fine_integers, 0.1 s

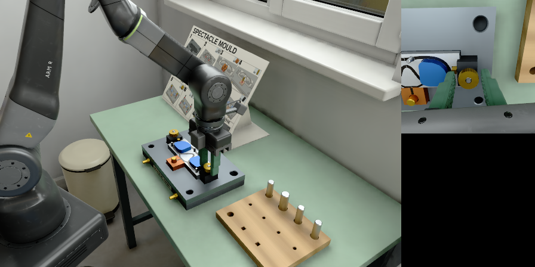R 392 -276 70, 0 0 -100, -34 -94 0, 35. Camera -166 -630 611, 69 47 -56, 56 -83 0
39237,-27646,6991,-30911,5498,-50,3535

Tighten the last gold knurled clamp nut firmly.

39162,-27679,7010,-31355,-2153,9,3535
